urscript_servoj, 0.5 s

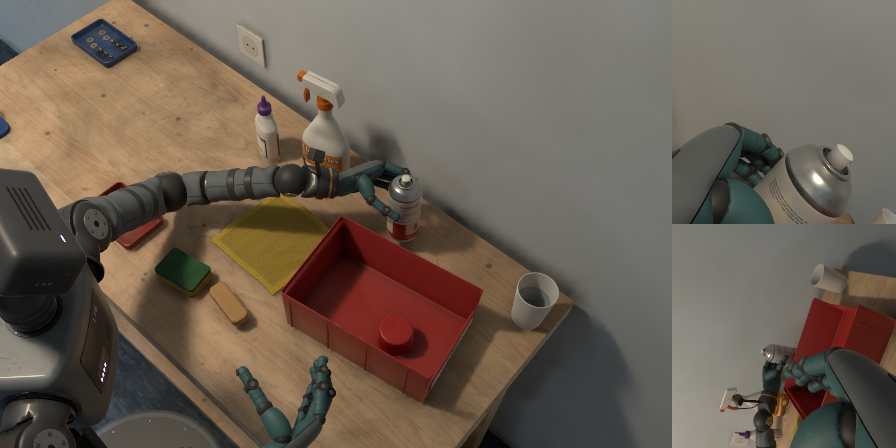R joints 41 27 11 114 -84 87 -87, 409 -101 303, -21 97 14, 88 25 -40, 96, tips 15 -12 123, 21 106 124, 4 106 125, -13 107 122, -28 104 102. L joints 29 48 -16 90 29 -29 103, 633 315 125, 77 -59 -24, -61 -79 -3, 59, tips 15 -5 124, 21 -78 125, 4 -79 125, -13 -79 122, -27 -73 109. Torso joints 655. Camera 463 -510 1227, 3 58 -82, 100 -5 0
servoj([0.7114, 0.4708, 0.1995, 1.9860, -1.4594, 1.5245, -1.5247]) # right
rq_move(0) # right
set_thumb([0.015, -0.012, 0.123]) # right
set_index([0.021, 0.106, 0.124]) # right
set_middle([0.004, 0.106, 0.125]) # right
set_ring([-0.013, 0.107, 0.122]) # right
set_little([-0.028, 0.104, 0.102]) # right
servoj([0.5102, 0.8381, -0.2787, 1.5765, 0.4981, -0.5116, 1.7989]) # left
rq_move(99) # left
set_thumb([0.015, -0.005, 0.124]) # left
set_index([0.021, -0.078, 0.125]) # left
set_middle([0.004, -0.079, 0.125]) # left
set_ring([-0.013, -0.079, 0.122]) # left
set_little([-0.027, -0.073, 0.109]) # left
set_torso([0.655])

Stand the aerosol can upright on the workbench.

servoj([0.4998, 0.8243, -0.2820, 1.5611, 0.4906, -0.4999, 1.7927]) # left
rq_move(138) # left
set_thumb([0.018, -0.048, 0.115]) # left
set_index([0.021, -0.056, 0.120]) # left
set_middle([0.005, -0.066, 0.122]) # left
set_ring([-0.012, -0.073, 0.121]) # left
